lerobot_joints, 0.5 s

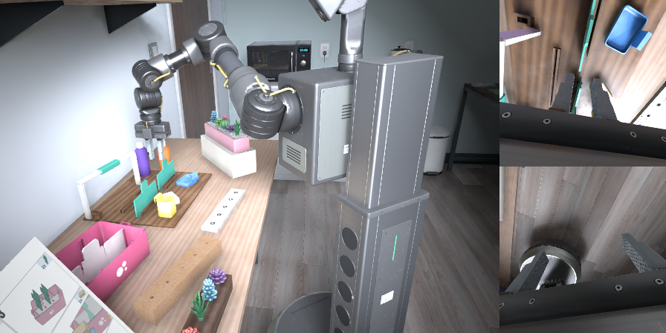R joints 97 53 -110 98 -75 2 134, 505 -417 36, 0 0 -100, 0 -100 0, 110. L joints 116 -6 115 103 62 21 -45, 484 465 144, -1 0 -100, -62 -79 0, 26. Torso joints 633. Camera -721 677 604, 83 -39 -40, -44 -90 -4
{"right_j1.pos": 97.3, "right_j2.pos": 53.4, "right_j3.pos": -110.0, "right_j4.pos": 98.0, "right_j5.pos": -75.4, "right_j6.pos": 2.3, "right_j7.pos": 134.1, "right_grip.pos": 100, "left_j1.pos": 116.2, "left_j2.pos": -6.0, "left_j3.pos": 115.1, "left_j4.pos": 103.4, "left_j5.pos": 62.3, "left_j6.pos": 20.7, "left_j7.pos": -45.0, "left_grip.pos": 24, "t1.pos": 632.8}

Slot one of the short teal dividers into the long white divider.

{"right_j1.pos": 97.2, "right_j2.pos": 53.4, "right_j3.pos": -110.0, "right_j4.pos": 98.0, "right_j5.pos": -75.4, "right_j6.pos": 2.3, "right_j7.pos": 134.1, "right_grip.pos": 100, "left_j1.pos": 115.5, "left_j2.pos": -8.5, "left_j3.pos": 120.8, "left_j4.pos": 91.6, "left_j5.pos": 62.5, "left_j6.pos": 24.5, "left_j7.pos": -29.2, "left_grip.pos": 24, "t1.pos": 632.8}
